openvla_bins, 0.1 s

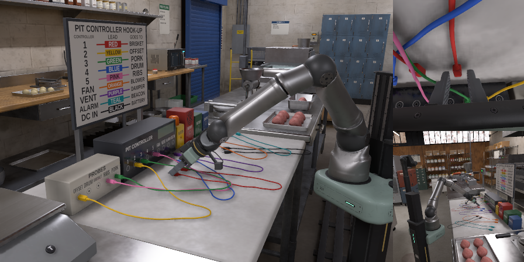R -76 139 1237, -68 61 41, -33 25 -91, 26. Camera 478, 1 -97 -26

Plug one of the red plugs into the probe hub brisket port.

130 128 128 128 128 128 61
